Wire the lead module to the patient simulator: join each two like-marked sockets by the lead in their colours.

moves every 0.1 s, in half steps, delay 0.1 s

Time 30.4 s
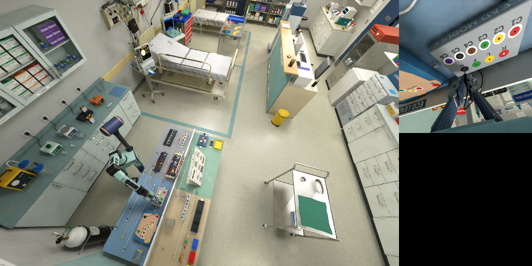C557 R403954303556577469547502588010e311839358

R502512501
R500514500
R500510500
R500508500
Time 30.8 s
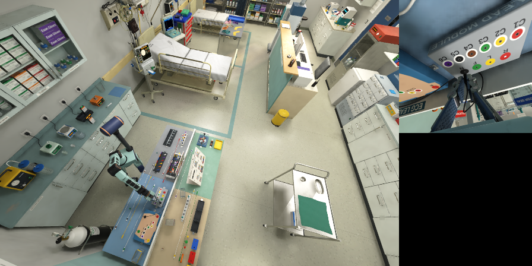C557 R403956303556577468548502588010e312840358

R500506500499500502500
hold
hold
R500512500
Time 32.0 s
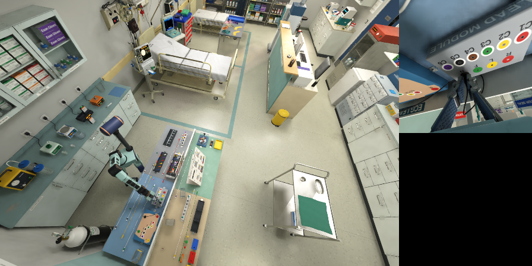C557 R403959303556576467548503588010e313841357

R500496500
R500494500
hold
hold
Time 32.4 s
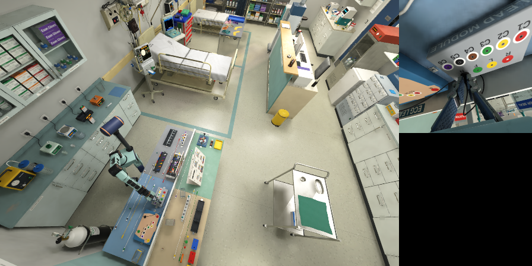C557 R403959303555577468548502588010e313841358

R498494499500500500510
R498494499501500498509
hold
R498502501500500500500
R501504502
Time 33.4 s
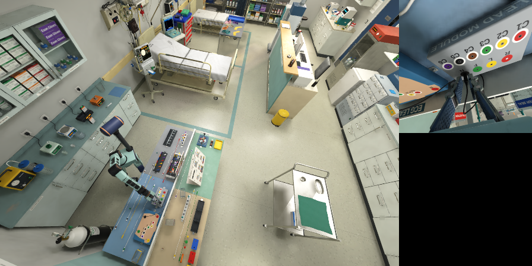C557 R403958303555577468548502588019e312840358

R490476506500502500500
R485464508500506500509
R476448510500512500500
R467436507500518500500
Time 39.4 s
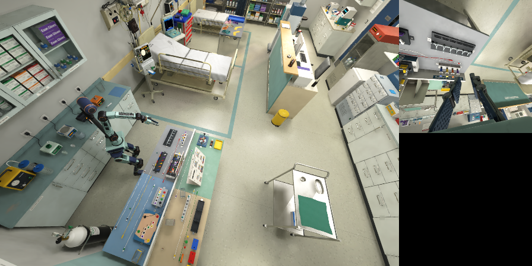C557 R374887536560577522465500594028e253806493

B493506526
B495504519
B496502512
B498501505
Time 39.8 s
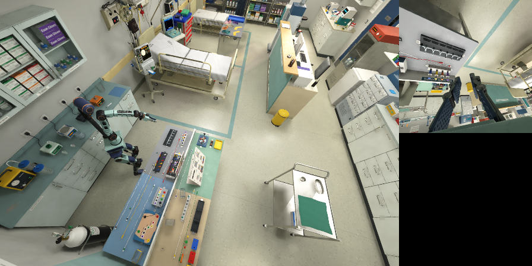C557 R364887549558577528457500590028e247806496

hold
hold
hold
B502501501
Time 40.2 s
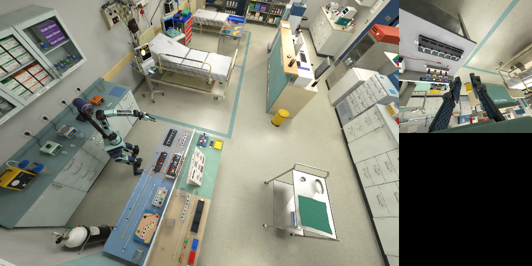C557 R364887550558577528457500590028e247806496

B506504502
B511507503
B515510503
B520513504
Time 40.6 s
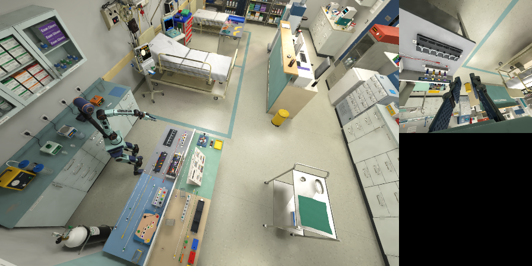C557 R365887553558576528456500590028e248806499

B524515505
B529518506
B533520507
B536523508
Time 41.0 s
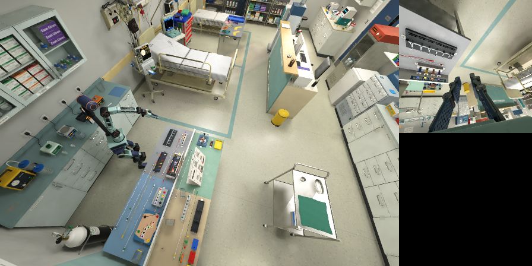C557 R370887565557577529455500589028e254806509

B539525509
B544528510
B547530511
B549531511
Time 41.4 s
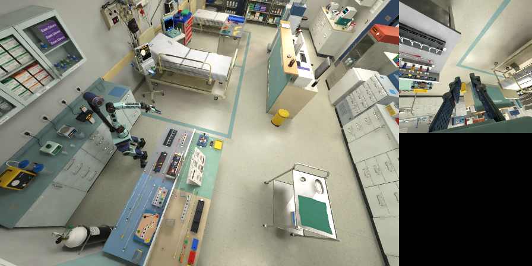C557 R379887586557576531452500588028e265806528

B552533511
B554534512
B557536513
B558537513
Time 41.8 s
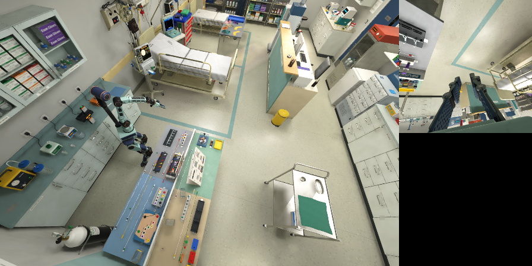C557 R389887614555576533449500586028e277806552

B559538513
B561539513
B562539514
B563539514
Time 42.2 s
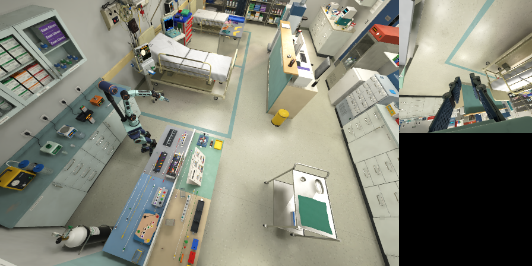C557 R401887652554577535446500584028e294806588

B562539514
B562540514
B561539513
B560538513
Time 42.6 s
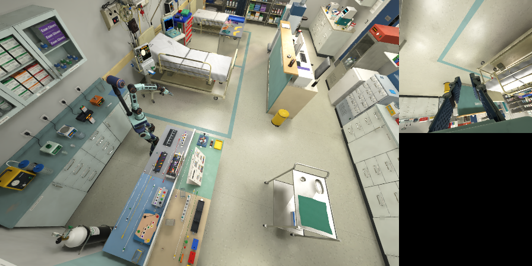C557 R410887683552577537442500582028e303806611

B558537513
B556536513
B555535512
B553533512
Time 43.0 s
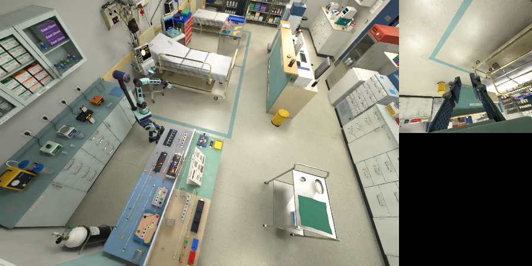C557 R418887720551577539439500579028e316806647

B551532511
B547530510
B544528510
B541526509
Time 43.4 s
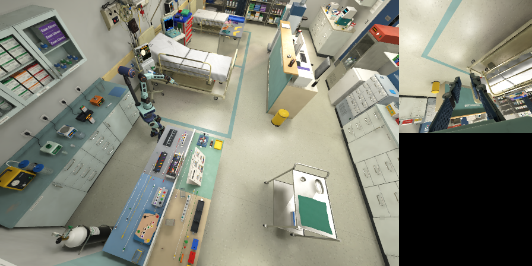C557 R423888745550577541437500577028e322806665

B537523508
B534521507
B530518507
B525516506
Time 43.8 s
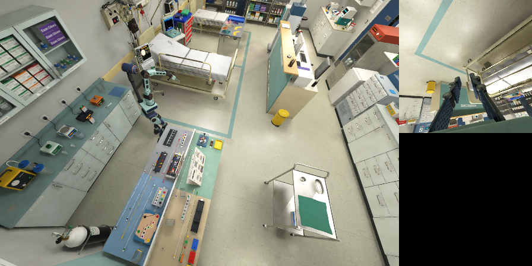C557 R427887767549577542435500576028e328806685

B520513505
B516510503
B512507502
B508505502
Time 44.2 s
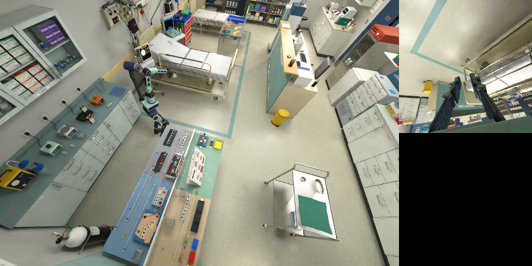C557 R428887779548577543433500575028e331806696

hold
hold
hold
hold
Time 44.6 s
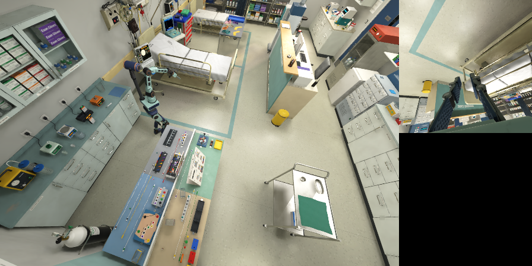C557 R429887782548577543433500574028e331806698

hold
hold
B503499499
B506497498
B509495497
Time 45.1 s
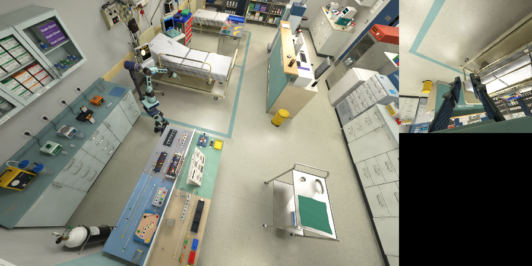C557 R429887782548576543433500574028e333806698

B512493496
B515491494
B518490493
B521489492
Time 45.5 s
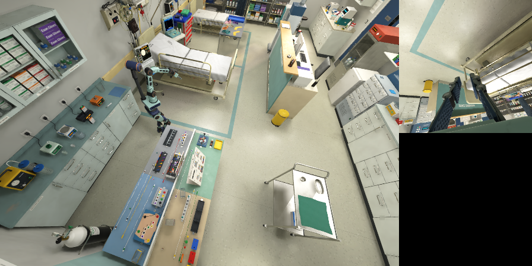C557 R437887782549577542434500575028e340806699

B524487492
B526485491
B529484489
B532482488
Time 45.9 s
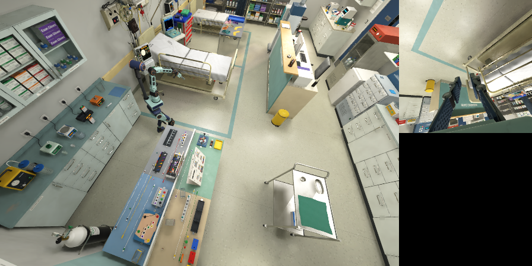C557 R450887781549577541436500577028e349806701

B534481487
B537479486
B540477486
B542476485
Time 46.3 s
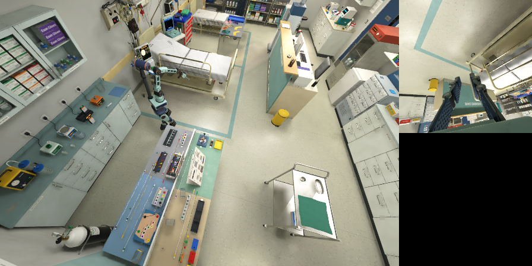C557 R474887779551577539440500580028e372806704

B544475484
B546474483
B549473482
B550472481
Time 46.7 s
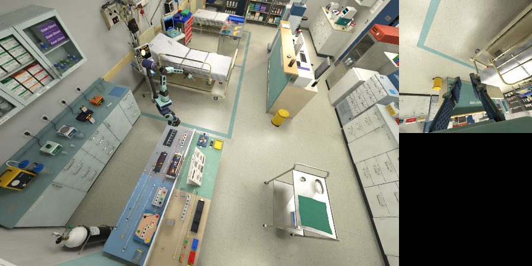C557 R497887777553577537443500582028e390806706

B553470480
B554468480
B556468480
B557467479
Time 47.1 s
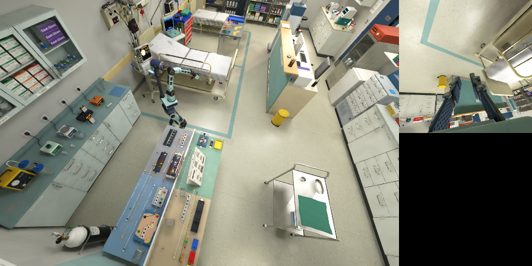C557 R528887771555577533448500585028e417806707

B558467478
B560466478
B562465478
B562464477
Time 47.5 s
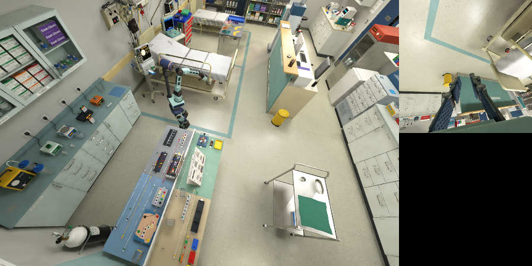C557 R567887762557577529455500589028e456806705

B562464477
B564463476
B564463476
B564463476
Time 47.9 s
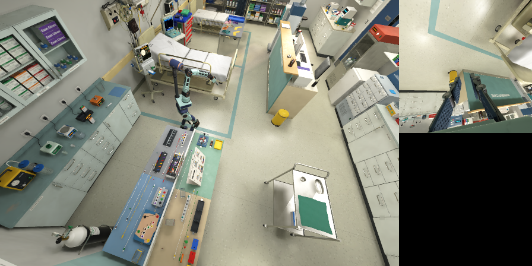C557 R605888749559577525461500592028e489806702

B565463476
B566462476
B565462476
B565462476
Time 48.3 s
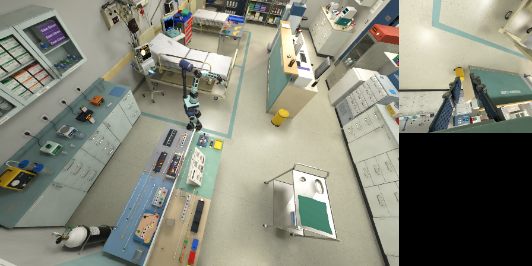C557 R637887737561577521467500594028e514806697

B566463476
B566463476
B564463476
B564463476
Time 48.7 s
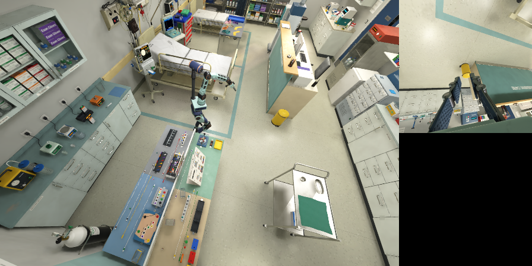C557 R677888717562577516475500597028e556806686

B563464477
B563464477
B561465477
B560465478
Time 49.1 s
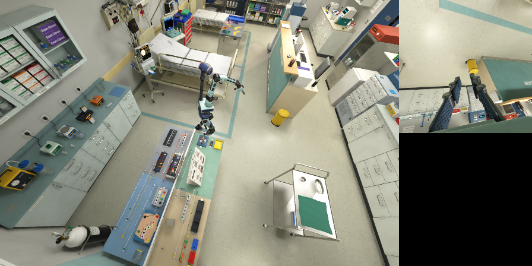C557 R706888700563577512481500598028e579806679

B559466478
B558466478
B556468479
B555469480
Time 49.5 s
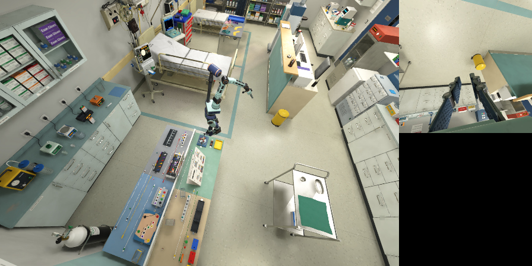C557 R736887679564577508488500599028e608806667

B553470481
B551471482
B549472482
B547473482
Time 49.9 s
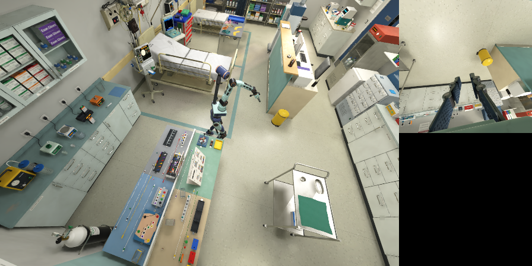C557 R765887657564577504495500600028e639806652

B545475483
B543476484
B540478486
B537479487
